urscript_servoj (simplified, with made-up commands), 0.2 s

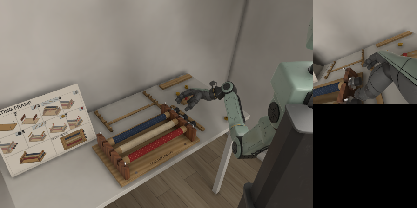R joints -8 21 89 54 -85 16, 588 303 914, -46 72 -52, 88 44 -18, 83, tips 19 7 149, 31 108 150, 8 110 150, -13 48 80. Torso joints 609. Base. Camera -602 395 1871, 77 4 -63, 8 -100 4
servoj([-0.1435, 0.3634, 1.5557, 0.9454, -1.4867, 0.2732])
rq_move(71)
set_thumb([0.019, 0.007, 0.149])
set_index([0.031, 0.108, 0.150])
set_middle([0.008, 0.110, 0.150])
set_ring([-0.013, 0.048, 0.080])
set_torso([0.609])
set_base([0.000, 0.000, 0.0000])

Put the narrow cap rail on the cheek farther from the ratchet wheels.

servoj([-0.1841, 0.3093, 1.7262, 0.7798, -1.4533, 0.4008])
rq_move(114)
set_thumb([0.019, 0.018, 0.149])
set_index([0.031, 0.097, 0.150])
set_middle([0.008, 0.099, 0.150])
set_base([0.000, 0.000, 0.0001])
